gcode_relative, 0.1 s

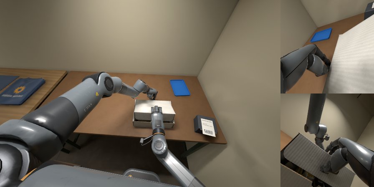R 474 -24 156, 74 7 -67, 67 7 74, 48, tips 17 15 124, 27 80 125, 6 80 125, -16 81 121. L 662 -15 69, -10 -9 -99, -73 69 1, 0, tips 14 -38 122, 24 -48 124, 6 -44 69, -13 -41 62. Base. Head 9 49. Camera 126 12 746, 65 10 -75, 15 -99 0

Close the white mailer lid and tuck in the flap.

T1 G91 G1 X0.1 Y-0.1 Z-1.7 A0.0 B0.0 C0.0 S45.9
